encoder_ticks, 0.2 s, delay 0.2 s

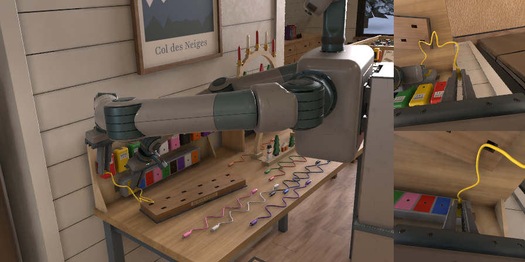R joints 78 -5 -111 54 -120 62 -92, 782 63 60, 48 -11 -87, 22 98 0, 11. L joints 89 36 -96 81 -99 71 -146, 757 248 214, 25 -5 -97, 21 98 0, 11. Torso joints 798. Base. Camera -190 1199 784, 48 -82 -32, -87 -49 -5
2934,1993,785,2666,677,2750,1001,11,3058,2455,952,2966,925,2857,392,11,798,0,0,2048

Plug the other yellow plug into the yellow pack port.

2935,1993,785,2666,677,2750,1002,26,3059,2455,952,2966,925,2857,393,0,798,0,0,2048
